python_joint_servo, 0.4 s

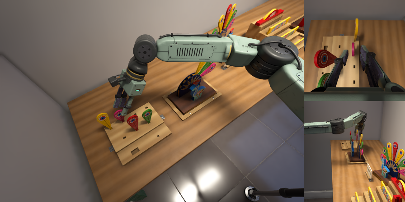R joints 32 97 -85 76 115 -68 144, 861 194 126, 13 55 -82, 97 -23 -1, 34. Torso joints 585. Base. Camera 541 300 602, 44 -35 -83, -72 -68 -9
arm.servo_j([0.567, 1.684, -1.489, 1.318, 2.005, -1.180, 2.520])
arm.gripper.move(0.034)
torso.move(0.585)
base.move(0.000, 0.000, 0.000)

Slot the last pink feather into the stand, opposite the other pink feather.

arm.servo_j([0.518, 1.652, -1.514, 1.299, 1.960, -1.136, 2.541])
arm.gripper.move(0.027)
